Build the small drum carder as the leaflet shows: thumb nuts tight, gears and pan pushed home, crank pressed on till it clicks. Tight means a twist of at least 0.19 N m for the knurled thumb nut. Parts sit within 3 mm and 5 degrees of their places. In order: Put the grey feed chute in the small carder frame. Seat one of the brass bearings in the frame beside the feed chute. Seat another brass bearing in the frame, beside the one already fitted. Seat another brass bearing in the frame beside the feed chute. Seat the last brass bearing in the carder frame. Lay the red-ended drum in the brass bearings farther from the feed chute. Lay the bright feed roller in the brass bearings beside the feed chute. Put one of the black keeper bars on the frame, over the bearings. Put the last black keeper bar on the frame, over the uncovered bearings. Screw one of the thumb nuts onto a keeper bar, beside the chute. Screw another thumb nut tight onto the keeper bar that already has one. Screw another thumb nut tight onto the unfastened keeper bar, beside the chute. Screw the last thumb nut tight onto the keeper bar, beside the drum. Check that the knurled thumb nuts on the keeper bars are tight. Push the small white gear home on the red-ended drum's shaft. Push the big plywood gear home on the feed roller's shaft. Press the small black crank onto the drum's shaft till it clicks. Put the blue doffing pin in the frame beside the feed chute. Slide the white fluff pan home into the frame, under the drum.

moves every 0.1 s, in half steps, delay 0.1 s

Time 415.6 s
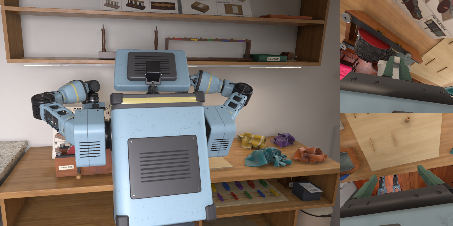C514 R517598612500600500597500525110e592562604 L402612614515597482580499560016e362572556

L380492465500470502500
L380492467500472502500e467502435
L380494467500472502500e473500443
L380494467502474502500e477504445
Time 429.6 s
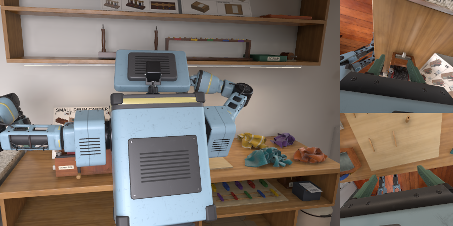C514 R517598612500600500597500525110e592562604 L338621567530595508478499598060e345586492

done
